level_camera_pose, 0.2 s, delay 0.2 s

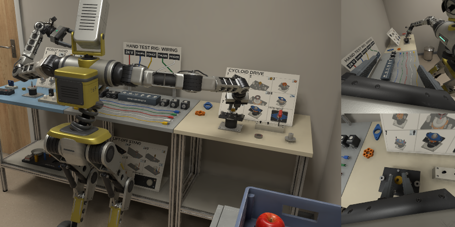R 356 586 1702, 0 76 65, 100 0 0, 21. L -551 300 1985, 95 28 -14, -25 43 -87, 110. Base. Camera 704, 1 35 94, 100 -3 0
R589646675500576565600500500021 L362575746595528486475543413110 B500500500

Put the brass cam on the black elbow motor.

R589647675500576565600500500000
